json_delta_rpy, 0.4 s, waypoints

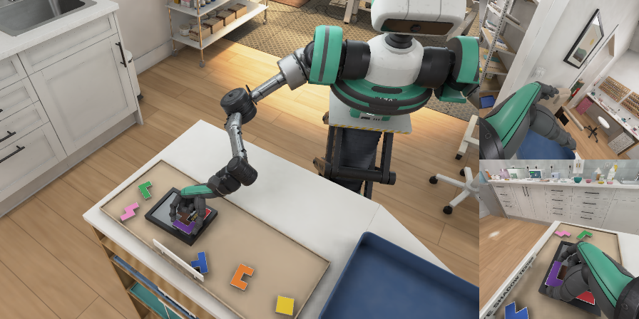R 579 -530 43, 56 -22 -80, -36 -93 0, 37, tips 15 10 125, 15 80 125, 6 43 67, -10 41 60, -21 40 54. L 517 129 429, 69 -67 -27, -72 -68 -14, 96, tips 15 12 123, 21 -106 124, 4 -106 125, -13 -107 122, -28 -104 102. Base. Camera 1082 -292 836, -69 -12 -71, -17 99 0

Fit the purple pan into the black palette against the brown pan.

{"right": {"position": {"x": 0.2, "y": 0.0, "z": -3.4}, "grip": 0.23, "thumb": {"thumb_x": -1.0, "thumb_y": 6.0, "thumb_z": -1.0}, "index": {"index_x": 0.6, "index_y": -4.6, "index_z": 0.0}, "middle": {"middle_x": 0.0, "middle_y": 0.0, "middle_z": -0.1}, "ring": {"ring_x": 0.0, "ring_y": 1.0, "ring_z": -1.0}, "little": {"little_x": 0.2, "little_y": 0.0, "little_z": 0.2}}, "left": {"position": {"x": 0.0, "y": -0.1, "z": 0.0}}, "base": {"forward": -0.3, "left": -0.1, "turn_left": 0.0}}
